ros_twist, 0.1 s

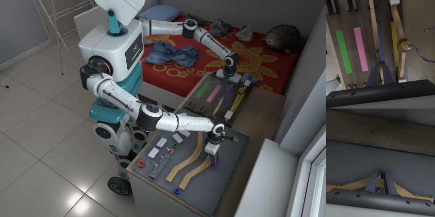R 617 -230 799, 15 -4 -99, -28 -96 0, 23. L 607 217 859, 1 3 -100, 96 -28 0, 13. Base. Camera 553 -875 1772, -21 68 -70, 96 28 -2

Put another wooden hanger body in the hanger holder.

right_twist: {linear: {x: 0.001, y: 0.001, z: -0.008}, angular: {x: 0.00, y: 0.00, z: 0.00}}
right_gripper: {position: 0.023}
left_twist: {linear: {x: 0.009, y: 0.003, z: -0.025}, angular: {x: -0.06, y: 0.04, z: -0.01}}
left_gripper: {position: 0.000}
cmd_vel: {linear: {x: 0.000, y: 0.000}, angular: {z: 0.00}}
